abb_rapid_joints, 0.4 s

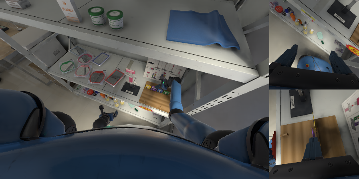R joints 10 21 66 35 -84 93, 588 -172 901, 15 55 -82, 96 -26 0, 1. L joints 4 -49 135 0 -54 -171, 264 228 948, 52 4 -85, 20 -98 8, 94. Torso joints 801. Base. Camera 96 7 1708, 48 5 -88, 11 -99 0
T_ROB_R: MoveAbsJ [9.6,21.1,65.5,35.1,-83.8,92.6], vmax, fine, tool0;
T_ROB_R: g_MoveTo 0.7;
T_ROB_L: MoveAbsJ [3.7,-48.8,134.6,-0.3,-54.0,-171.0], vmax, fine, tool0;
T_ROB_L: g_MoveTo 94.0;
Set_torso [800.9];
Set_base [0.0,0.0,0.0];

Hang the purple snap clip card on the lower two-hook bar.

T_ROB_R: MoveAbsJ [0.6,13.2,79.7,33.3,-84.2,103.9], vmax, fine, tool0;
T_ROB_R: g_MoveTo 0.0;
T_ROB_L: MoveAbsJ [3.8,-48.6,134.5,-0.2,-54.2,-171.0], vmax, fine, tool0;
Set_base [0.2,0.0,0.0];
